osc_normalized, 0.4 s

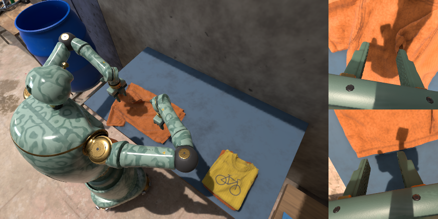R 396 -278 121, -1 0 -100, 100 1 -1, 44. L 389 56 118, 0 1 -100, 100 2 0, 44. Base. Camera 75 -609 1020, 37 37 -85, 61 -79 -8

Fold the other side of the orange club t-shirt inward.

[-0.001, 0.000, 0.000, 0.000, 0.000, 0.000, 0.20, 0.000, 0.000, 0.000, -0.003, 0.002, -0.004, 0.20, -0.320, -0.176, -0.002]
